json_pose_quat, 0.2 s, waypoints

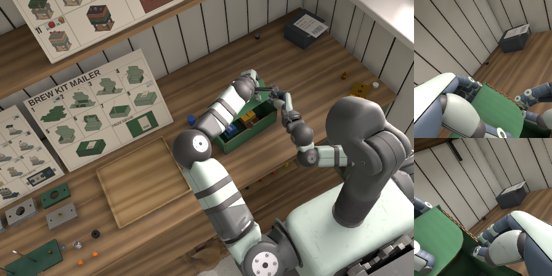R 571 -103 966, 85 52 -13, 52 -85 1, 0, tips 11 33 104, 15 44 105, 3 45 105, -10 43 101. L 577 -69 1019, 0 -29 -96, -93 35 -11, 71, tips 14 4 104, 18 -79 106, 3 -79 106, -10 -79 102. Base. Camera -107 309 2030, 50 -13 -85, -44 -89 -13
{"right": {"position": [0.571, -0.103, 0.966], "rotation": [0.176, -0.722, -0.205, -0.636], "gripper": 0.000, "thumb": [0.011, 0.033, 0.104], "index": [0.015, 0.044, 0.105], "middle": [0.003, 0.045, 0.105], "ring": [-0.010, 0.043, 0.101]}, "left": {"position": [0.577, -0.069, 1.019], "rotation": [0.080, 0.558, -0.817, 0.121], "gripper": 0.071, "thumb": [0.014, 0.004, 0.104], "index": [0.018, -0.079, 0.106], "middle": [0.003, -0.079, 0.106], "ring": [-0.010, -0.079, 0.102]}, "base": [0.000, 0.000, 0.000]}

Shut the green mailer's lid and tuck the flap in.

{"right": {"position": [0.570, -0.104, 0.966], "rotation": [0.178, -0.723, -0.206, -0.635], "thumb": [0.015, 0.052, 0.096], "index": [0.016, 0.032, 0.100], "middle": [0.004, 0.037, 0.102]}, "left": {"position": [0.583, -0.064, 1.010], "rotation": [0.026, 0.557, -0.821, 0.121], "gripper": 0.057, "thumb": [0.013, -0.001, 0.104], "index": [0.018, -0.077, 0.105], "middle": [0.003, -0.072, 0.105], "ring": [-0.010, -0.072, 0.102]}}
